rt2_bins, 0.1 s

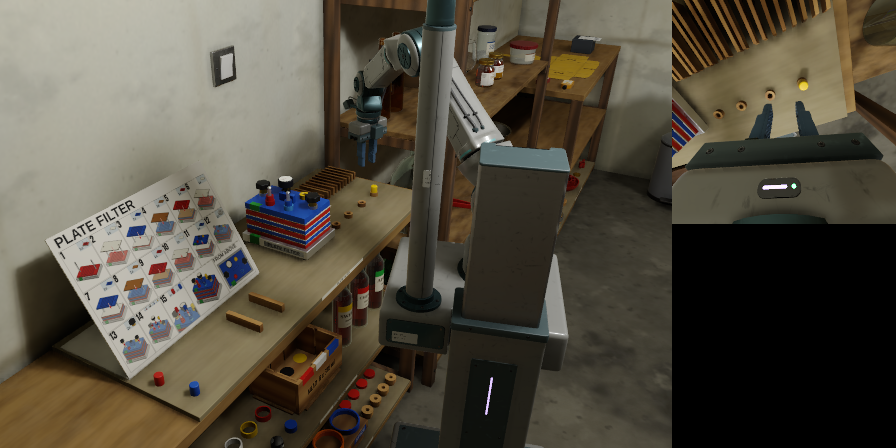R 540 373 140, 0 1 -100, 84 -54 -1, 32. Base. Camera -1087 77 833, 85 20 -48, 23 -97 0

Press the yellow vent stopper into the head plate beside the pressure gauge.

0 135 125 113 128 127 130 180 128 128 128
